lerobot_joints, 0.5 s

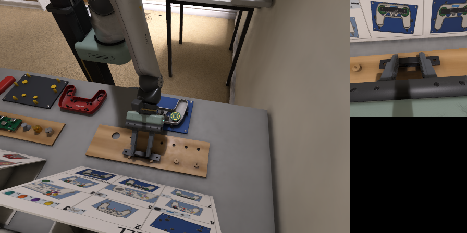R joints 51 42 2 118 -127 41 -21, 331 -517 38, 1 -82 -58, -100 -2 0, 39. Torso joints 443. Base. Camera 489 -742 615, -11 54 -83, 98 20 0
{"j1.pos": 51.0, "j2.pos": 41.8, "j3.pos": 2.0, "j4.pos": 117.9, "j5.pos": -126.6, "j6.pos": 41.5, "j7.pos": -21.1, "grip.pos": 35, "t1.pos": 443.3, "forward.pos": 0.0, "left.pos": 0.0, "turn_left.pos": 0.0}

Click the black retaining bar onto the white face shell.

{"j1.pos": 50.1, "j2.pos": 35.4, "j3.pos": 2.6, "j4.pos": 120.6, "j5.pos": -121.1, "j6.pos": 40.1, "j7.pos": -26.5, "grip.pos": 27, "t1.pos": 443.4, "forward.pos": 0.1, "left.pos": 0.0, "turn_left.pos": 0.0}
